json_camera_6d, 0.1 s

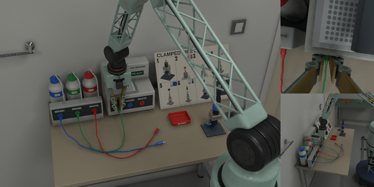R -111 67 1823, -2 75 66, 97 -15 19, 13. Camera 1230, 0 -80 -60
{"arm": {"position": [-0.111, 0.067, 1.823], "rotation": [-0.240, -0.648, 0.723, 0.971, -0.147, 0.191], "gripper": 0.013}}

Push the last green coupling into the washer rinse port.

{"arm": {"position": [-0.111, 0.067, 1.825], "rotation": [-0.238, -0.656, 0.716, 0.971, -0.141, 0.194], "gripper": 0.029}}
